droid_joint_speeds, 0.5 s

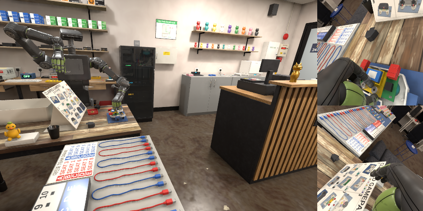R joints 142 24 -114 116 95 -69 87, 424 -44 1107, 0 0 -100, 100 0 0, 96, tips 15 -12 123, 21 106 124, 4 106 125, -13 107 122, -28 104 102. L joints 41 42 -29 74 72 -70 -37, 566 312 805, -1 1 -100, -71 70 1, 3, tips 14 -34 124, 16 -62 124, 7 -44 67, -9 -40 59, -21 -40 54. Torso joints 380. Base. Camera 1747 138 1244, -86 40 -32, 41 91 4

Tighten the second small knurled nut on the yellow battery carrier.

[0.00, 0.00, 0.00, 0.00, 0.00, 0.00, 0.00, 0.00, 0.000, 0.000, 0.000, 0.000, 0.000, 0.000, 0.000, 0.000, 0.000, 0.000, 0.000, 0.000, 0.000, 0.000, 0.000, -0.31, -0.17, 0.14, 0.63, -1.49, -0.23, 2.26, 0.94, 0.001, 0.005, 0.001, -0.001, 0.001, 0.001, 0.000, 0.000, 0.014, -0.002, 0.000, 0.014, -0.001, 0.002, 0.013, -0.001, 0.000, 0.000, 0.000]
